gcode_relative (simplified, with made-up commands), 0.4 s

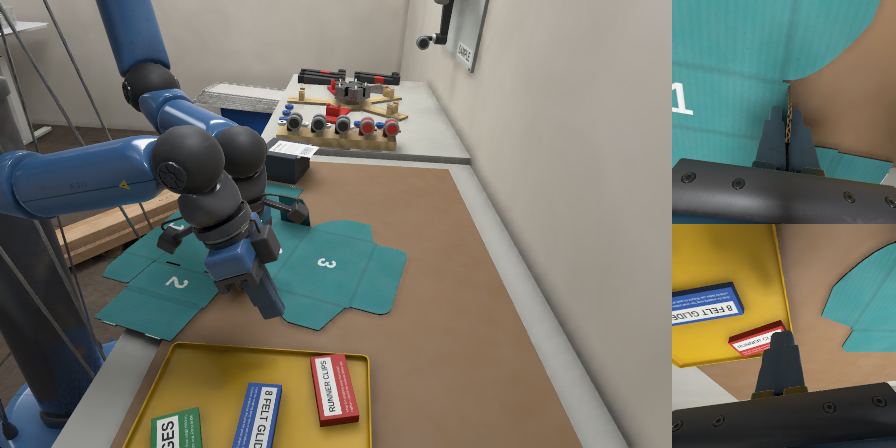R 453 -269 113, 38 0 -93, 0 100 0, 0. L 388 -113 44, 0 1 -100, -28 -96 -1, 7. Base. Camera 530 -688 512, 1 85 -53, 100 3 5

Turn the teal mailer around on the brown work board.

T1 G91 G1 X0.0 Y0.0 Z0.0 A0.0 B0.0 C0.0 S1.2
T2 G91 G1 X44.6 Y-2.1 Z0.0 A-0.1 B0.2 C-10.3 S0.0
